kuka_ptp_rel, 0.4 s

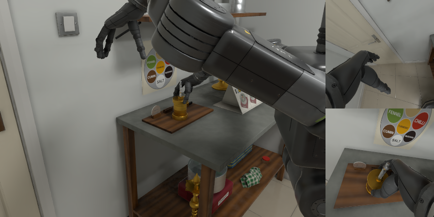R joints 114 88 -123 120 -135 61 -76, 445 -439 116, 28 23 -93, 63 -77 0, 71, tips 16 5 124, 24 91 125, 7 92 125, -10 43 56, -22 42 51. L joints 120 18 -83 80 -100 93 -118, 531 31 410, 0 0 -100, -100 0 0, 96, tips 15 12 123, 21 -106 124, 4 -106 125, -13 -107 122, -28 -104 102. Torso joints 291. Base. Camera 251 674 530, 23 -89 -38, -97 -25 0

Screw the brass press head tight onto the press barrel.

R: PTP_REL {A1 -4.94, A2 -16.07, A3 1.97, A4 -2.73, A5 4.92, A6 26.31, A7 39.03}
R: GRIP(56.3)
L: PTP_REL {A1 -0.22, A2 -0.03, A3 -0.12, A4 0.08, A5 -0.11, A6 -0.15, A7 0.10}
SET_torso({t1 1.7})
